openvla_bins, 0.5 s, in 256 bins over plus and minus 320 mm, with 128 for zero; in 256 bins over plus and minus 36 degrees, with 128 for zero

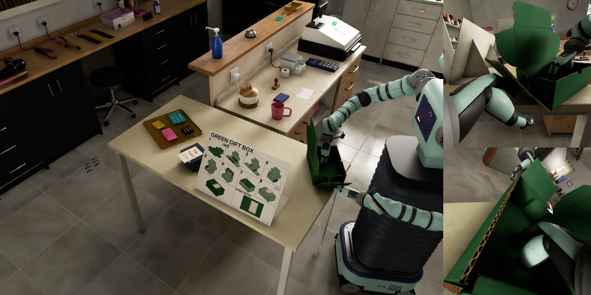R 527 78 1788, -4 74 67, -32 63 -71, 30, tips 12 17 104, 18 60 105, 3 60 105. L 567 199 1604, 2 4 100, 95 31 -3, 54, tips 12 -6 105, 17 -73 105, 4 -72 105. Base. Camera 2113, -2 -76 -65

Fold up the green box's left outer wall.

128 128 128 128 128 128 106 128 128 128 128 128 128 128 128 128 125 124 129 112 123 197 171 128 128 128 128 128 128 128 128 128 128 128 128
